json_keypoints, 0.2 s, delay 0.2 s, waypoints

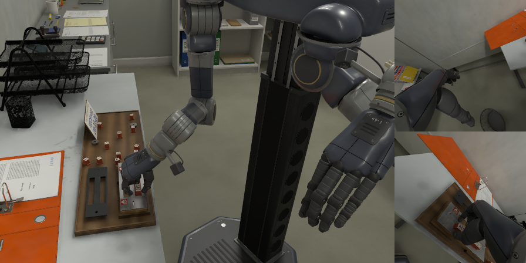R 398 -64 795, -7 -18 -98, 94 -34 0, 11, tips 16 28 125, 15 67 125, 7 42 70, -10 39 63, -22 39 58. L 322 430 1111, 0 0 -100, -100 0 0, 96, tips 15 12 123, 21 -106 124, 4 -106 125, -13 -107 122, -28 -104 102. Base. Camera 724 607 1461, -52 -66 -54, -80 60 4
{"right": {"points": [406.0, -43.2, 912.4, 383.2, -59.2, 794.7, 412.4, -69.7, 794.5], "thumb": [15.6, 28.2, 124.9], "index": [15.0, 66.9, 125.2], "middle": [6.8, 41.7, 70.4], "ring": [-10.2, 39.4, 63.4], "little": [-21.7, 39.2, 57.9]}, "left": {"points": [322.1, 430.2, 1231.1, 263.8, 429.8, 1111.2, 379.8, 429.9, 1110.9], "thumb": [15.0, 12.0, 123.1], "index": [21.1, -105.7, 124.2], "middle": [4.0, -106.2, 125.3], "ring": [-12.5, -106.9, 121.5], "little": [-28.1, -104.4, 102.2]}, "base": [0.0, 0.0, 0.000]}

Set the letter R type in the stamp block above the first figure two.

{"right": {"points": [405.9, -43.0, 918.6, 383.6, -59.2, 800.8, 411.9, -69.4, 800.7], "thumb": [15.6, 28.5, 124.9], "index": [14.0, 65.1, 125.4], "middle": [6.7, 41.7, 71.4], "ring": [-10.2, 39.4, 65.4], "little": [-21.5, 38.8, 58.6]}, "left": {"points": [321.7, 429.6, 1231.4, 263.6, 429.4, 1111.5, 379.6, 429.4, 1111.4]}, "base": [0.2, 0.3, 0.001]}
